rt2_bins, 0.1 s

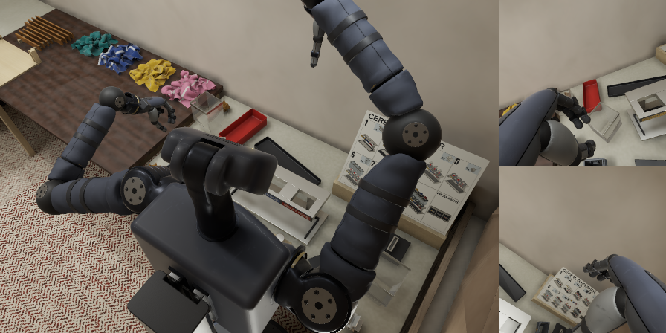R 522 37 787, 0 0 -100, 100 0 0, 96, tips 15 -12 123, 21 106 124, 4 106 125, -13 107 122, -28 104 102. L 363 500 423, 8 -25 -96, -99 -12 -5, 24, tips 15 -28 124, 23 -67 125, 6 -67 125, -10 -40 66, -21 -39 60. Base. Camera -205 -287 1337, 49 39 -78, 57 -82 -5

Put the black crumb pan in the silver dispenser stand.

0 128 127 128 128 128 128 0 128 128 128 128 128 128 128 128 128 128 128 128 128 128 128 128 128 128 128 128 128 191 128 128 128 128 128 128 128 128 128 128 128 128 128 128 128 133 128 121
